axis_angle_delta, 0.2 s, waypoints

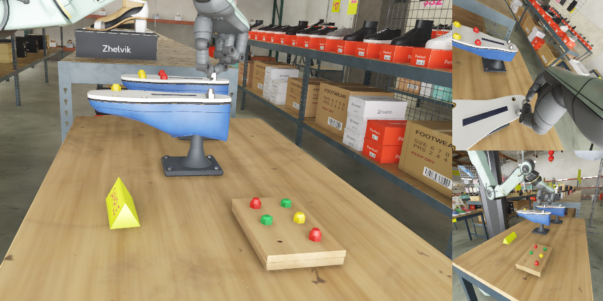R 237 531 200, 0 -1 -100, -37 93 -1, 3, tips 22 39 129, 25 68 131, 8 54 77, -13 51 69. Base. Camera 932 64 297, -77 56 -29, 57 82 6

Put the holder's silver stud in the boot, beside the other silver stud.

position: -2.1 0.5 -1.4; rotation: 0.39 0.59 0.71 0.7; gripper: 0.1; thumb: 0.0 0.3 -0.2; index: 0.1 -0.3 -0.2; middle: 0.0 -0.1 0.2; ring: 0.0 -0.1 0.2
base: 0.0 0.0 0.0
